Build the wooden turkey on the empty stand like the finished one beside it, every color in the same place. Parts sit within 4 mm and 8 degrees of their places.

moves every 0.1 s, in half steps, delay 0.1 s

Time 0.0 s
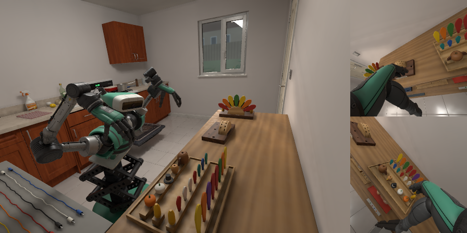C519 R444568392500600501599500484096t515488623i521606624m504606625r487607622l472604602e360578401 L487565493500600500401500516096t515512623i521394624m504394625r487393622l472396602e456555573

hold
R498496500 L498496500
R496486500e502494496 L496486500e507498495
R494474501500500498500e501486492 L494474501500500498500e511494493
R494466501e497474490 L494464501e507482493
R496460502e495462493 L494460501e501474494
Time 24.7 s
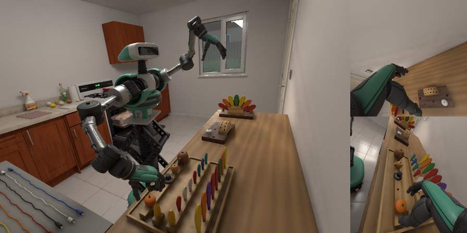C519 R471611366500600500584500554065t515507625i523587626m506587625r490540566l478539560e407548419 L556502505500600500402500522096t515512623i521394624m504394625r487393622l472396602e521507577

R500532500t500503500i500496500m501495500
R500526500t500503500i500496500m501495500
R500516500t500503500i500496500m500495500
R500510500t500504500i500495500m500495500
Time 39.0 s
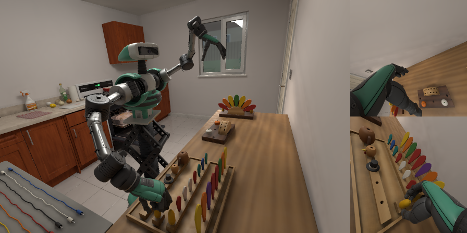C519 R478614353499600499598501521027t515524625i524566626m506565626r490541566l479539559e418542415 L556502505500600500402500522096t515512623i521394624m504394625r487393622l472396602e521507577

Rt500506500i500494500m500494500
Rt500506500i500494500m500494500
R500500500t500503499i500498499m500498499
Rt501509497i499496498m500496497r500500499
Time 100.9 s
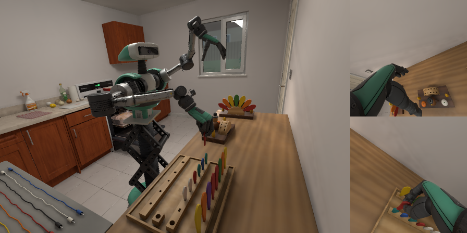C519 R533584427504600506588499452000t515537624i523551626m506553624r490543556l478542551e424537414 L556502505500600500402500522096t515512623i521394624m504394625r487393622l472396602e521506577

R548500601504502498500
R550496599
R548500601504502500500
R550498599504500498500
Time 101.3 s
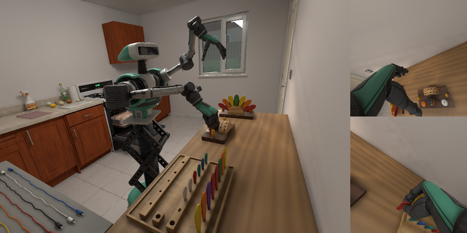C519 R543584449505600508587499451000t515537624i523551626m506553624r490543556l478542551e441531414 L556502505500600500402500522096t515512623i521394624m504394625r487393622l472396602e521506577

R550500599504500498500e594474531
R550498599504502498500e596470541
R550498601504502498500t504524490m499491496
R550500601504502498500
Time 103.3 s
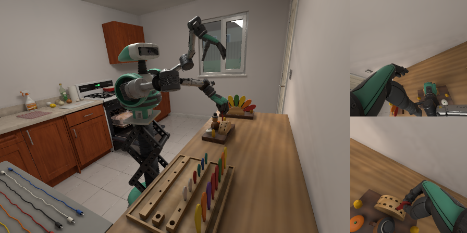C519 R573589508512598513583497444000t515537624i523551626m506553625r490543556l478542551e494524448 L556502505500600500402500522096t515512623i521394624m504394625r487393622l472396602e521507577

R498506502
R500508502
R500510502
R500512502
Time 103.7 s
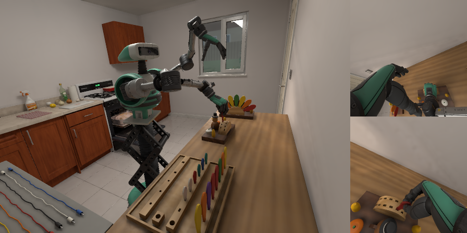C519 R573591508514598512580495440000t515537624i523551626m506553625r490543556l478542551e495525450 L556502505500600500402500522096t515512623i521394624m504394625r487393622l472396602e521507577

R500510500
R500510500
R500510502
R500510502
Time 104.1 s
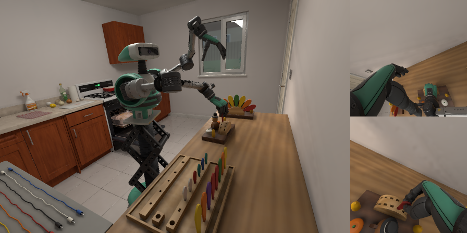C519 R573593509514598512580496440000t515537624i523551626m506553625r490543556l478542551e495526450 L556502505500600500402500522096t515512623i521394624m504394625r487393622l472396602e521507577

R502508502
R502510502
R500510502
R500510502
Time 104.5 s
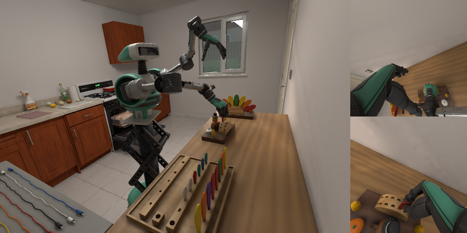C519 R573595509514598512580496440000t515537624i523551626m506553625r490543556l478542551e496528451 L556502505500600500402500522096t515512623i521394624m504394625r487393622l472396602e521507577

R500510502e503498506
R500510502
hold
hold
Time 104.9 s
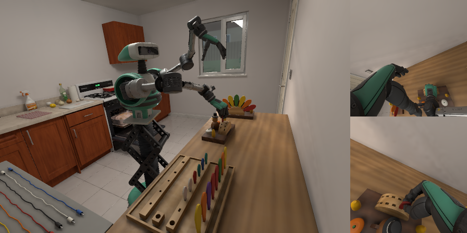C519 R573597509515598512580495440000t514537624i523551626m506553625r490543556l478542551e496528452 L556502505500600500402500522096t515512623i521394624m504394625r487393622l472396602e521506577

R500500500 L500498500
L502498500
hold
hold
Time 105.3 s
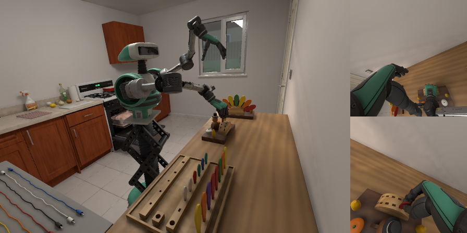C519 R573597509514598512580496440000t515537624i523551626m506553625r490543556l478542551e496528451 L556502505499600500402500522096t515512623i521394624m504394625r487393622l472396602e521506577

hold
Rt505524490i497485493
Rt503514496i498492497m499495498
R500498500t500501500i498499500m500499500
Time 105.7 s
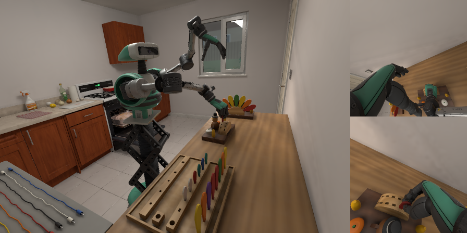C519 R573597509514598512580496440000t515536624i527550625m506553625r490543556l478542551e496528451 L556502505500600500402500522096t515512623i521394624m504394625r487393622l472396602e521506577

Rt499500500i496502501m500501500
Rt500499500i499502500m500502500
Rt500499499i500505500m500502499
R500498500t500498500i500504500m500503500
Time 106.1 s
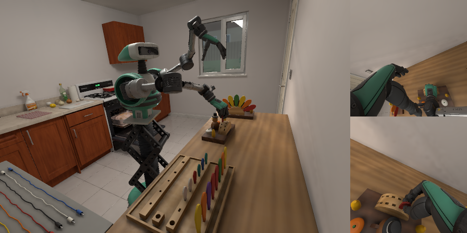C519 R573596509514598512580496440005t514534625i524553626m506555625r490543556l478542551e496528451 L556502505500600500402500522096t515512623i521394624m504394625r487393622l472396602e521506577

Rt501493500i499510499m500508500r500499502l500499501
R500494500t501489500i499511499m500512500r500498506l501498505
R498486498t501493500i500511499r500499504l500499504
R498472496r500497504l501498504
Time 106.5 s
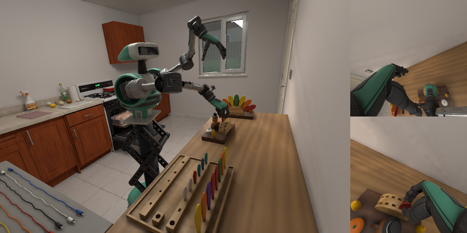C519 R573596509514598512580496440023t515526624i523564625m506565625r490542559l478540554e496527451 L556502505500600500402500522096t515512623i521394624m504394625r487393622l472396602e521506577

R495460493r500498504l501498503
R492454487l501499503
R484460472498500502500
R471478445496498502500r500500502e466484456
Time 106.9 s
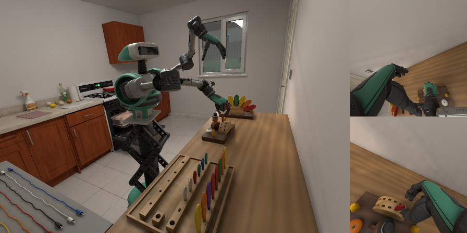C519 R572588507514598512580495440028t515525624i523568625m506568625r490539564l479538558e494524449 L556502505499600500402500522096t515512623i521394624m504394625r487393622l472396602e521506577

R460494420496498502500l500500501e448488434
R454506407498496504500e437496427
R452512401498496504500r500501501l500500501e429504426
R450514399497496504500e423506431
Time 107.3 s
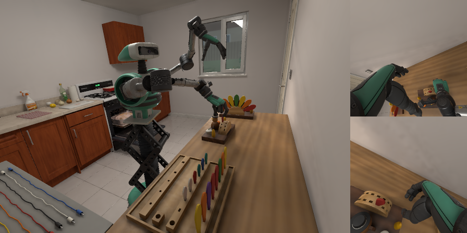C519 R564587490512599510581496442028t515525624i523569625m506568625r490539565l479539559e484522437 L556502505499600500402500522096t515512623i521394624m504394625r487393622l472396602e521506577

R450512401497496504500
R450514403497496504500
R450516401497496504500
R452514401495496505500
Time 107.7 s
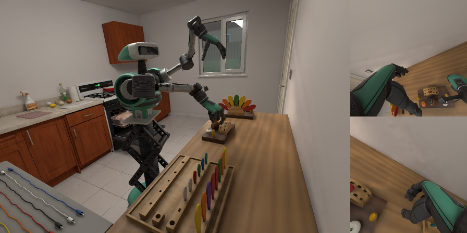C519 R553590469509599508583497445028t515525624i523569625m506568625r491540566l479539559e467525423 L556502505500600500402500522096t515512623i521394624m504394625r487393622l472396602e521506577

R452514401495496505500e411518466
R452514403497496504500e406520471
R452512403497496504500e407526477
R450514401497496504500e410532485
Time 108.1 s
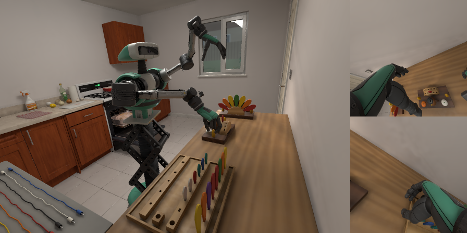C519 R543593448506600505585498447028t515525624i523569625m506568625r491540566l479539559e448529415 L556502505499600500402500522096t515512623i521394624m504394625r487393622l472396602e521506577

R450512401497496504500e412530492
R450514401497496504500
R452514401
R452514401496496502500
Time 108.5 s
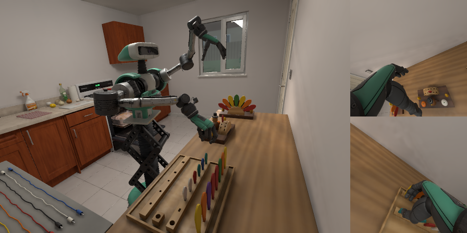C519 R532596427503600503587499450028t515525624i523569625m506568625r491540566l479539559e429536413 L556502505500600500402500522096t515512623i521394624m504394625r487393622l472396602e521506577

R452514403497496504500
R454514407497496504500
R462518422496496502500e463516511
R473522445e477514507
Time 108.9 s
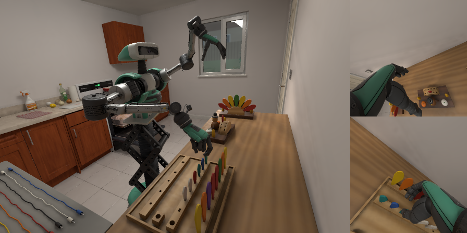C519 R522599406501600501588500452028t515525624i523569625m506568625r491540566l479539559e416540415 L556502505500600500402500522096t515512623i521394624m504394625r487393622l472396602e521506577

R486520469e490508503
R495512489498500502500e498502500
hold
hold
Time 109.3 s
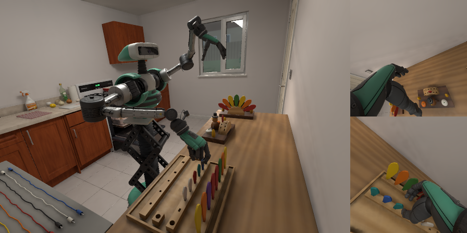C519 R520602400500600500588500453028t515525624i523569625m506568625r491540566l479539559e413542416 L556502505500600500402500522096t515512623i521394624m504394625r487393622l472396602e521506577

R500498500
R500506500t500505500i500496500m500496500
R502520502500498498500
R504532502500496498500t500505500m500496500
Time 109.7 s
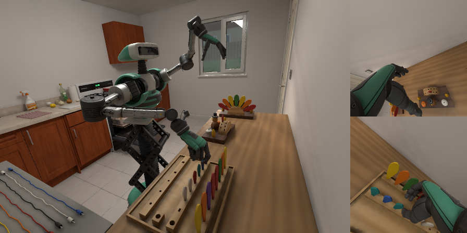C519 R520603401500600500588500453024t515527624i523567625m506566625r491540566l479539559e413542416 L556502505500600500402500522096t515512623i521394624m504394625r487393622l472396602e521506577

R504538500t500504500i500496500m500496500
R504536500t500504500m500496500
R502526502t500504500i500496500m500496500
R500514500t500504500i500496500m500495500
